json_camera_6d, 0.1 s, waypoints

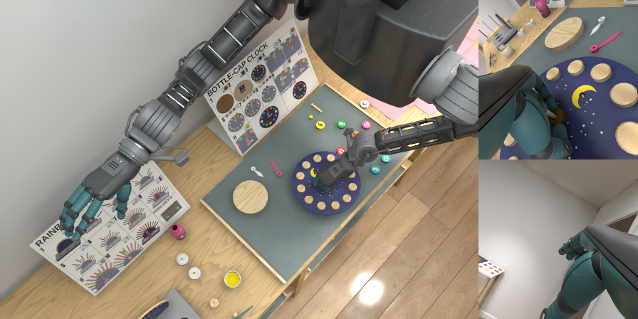R -267 122 837, -35 86 39, -49 18 -85, 96, tips 15 -12 123, 21 106 124, 4 106 125, -13 107 122. L 294 78 1478, 8 41 91, 89 -45 12, 11, tips 17 -28 106, 17 -65 107, 7 -43 74, -10 -40 66. Base. Camera 1439, -8 -41 -91
{"right": {"position": [-0.267, 0.122, 0.837], "rotation": [0.799, 0.485, -0.355, -0.491, 0.185, -0.852], "gripper": 0.096, "thumb": [0.015, -0.012, 0.123], "index": [0.021, 0.106, 0.124], "middle": [0.004, 0.106, 0.125], "ring": [-0.013, 0.107, 0.122]}, "left": {"position": [0.294, 0.078, 1.478], "rotation": [-0.458, -0.792, 0.404, 0.885, -0.449, 0.125], "gripper": 0.011, "thumb": [0.017, -0.028, 0.106], "index": [0.017, -0.065, 0.107], "middle": [0.007, -0.043, 0.074], "ring": [-0.010, -0.040, 0.066]}, "base": [0.000, 0.000, 0.000]}

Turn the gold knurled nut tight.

{"right": {"position": [-0.267, 0.121, 0.837], "rotation": [0.799, 0.484, -0.356, -0.491, 0.184, -0.852], "gripper": 0.096, "thumb": [0.015, -0.012, 0.123], "index": [0.021, 0.106, 0.124], "middle": [0.004, 0.106, 0.125], "ring": [-0.013, 0.107, 0.122]}, "left": {"position": [0.292, 0.079, 1.477], "rotation": [-0.335, -0.845, 0.416, 0.939, -0.338, 0.070], "gripper": 0.000, "thumb": [0.018, -0.037, 0.103], "index": [0.020, -0.054, 0.103], "middle": [0.007, -0.043, 0.071], "ring": [-0.010, -0.040, 0.063]}, "base": [0.000, 0.000, 0.000]}
